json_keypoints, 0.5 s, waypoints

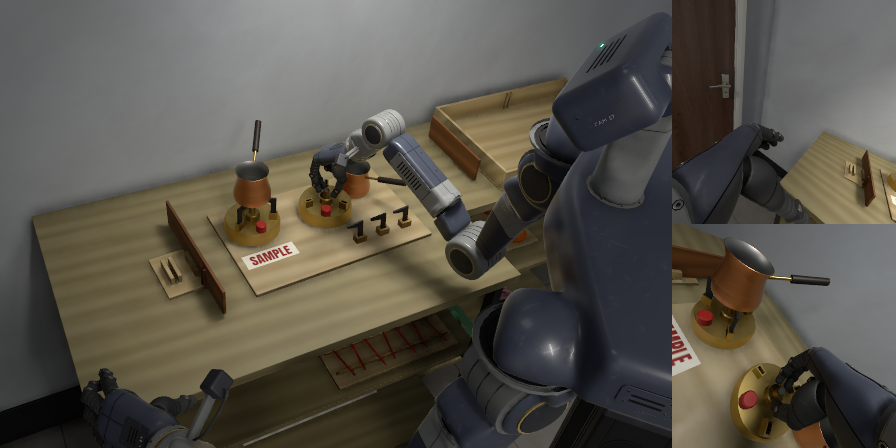R 527 -409 80, -1 -1 -100, 96 -28 -1, 22, tips 15 28 124, 24 65 126, 6 66 125, -10 40 64, -21 39 58. L 521 311 268, 31 -72 -62, -95 -24 -20, 96, tips 15 12 123, 21 -106 124, 4 -106 125, -13 -107 122, -28 -104 102. Base. Camera 160 736 1052, 21 -72 -67, -93 -35 8
{"right": {"points": [528.3, -408.5, 200.1, 507.0, -403.2, 80.2, 547.4, -415.1, 80.0], "thumb": [14.9, 28.5, 123.9], "index": [23.6, 65.4, 125.7], "middle": [5.8, 66.0, 124.8], "ring": [-9.9, 40.4, 64.1], "little": [-21.3, 38.9, 58.3]}, "left": {"points": [483.3, 397.5, 343.1, 465.6, 297.5, 256.7, 575.8, 325.0, 280.2], "thumb": [15.0, 12.0, 123.1], "index": [21.1, -105.6, 124.2], "middle": [4.0, -106.2, 125.3], "ring": [-12.6, -106.9, 121.5], "little": [-28.1, -104.4, 102.2]}, "base": [0.0, 0.0, 0.000]}

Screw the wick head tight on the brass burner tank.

{"right": {"points": [530.1, -411.1, 199.1, 514.7, -427.2, 79.3, 544.3, -396.8, 78.9], "thumb": [14.7, 28.8, 123.9], "index": [23.6, 64.6, 124.7], "ring": [-9.9, 40.3, 65.3], "little": [-21.4, 38.9, 59.6]}, "left": {"points": [483.5, 396.7, 343.0, 466.0, 296.8, 256.6, 576.1, 324.3, 280.3]}, "base": [0.1, 0.0, 0.000]}
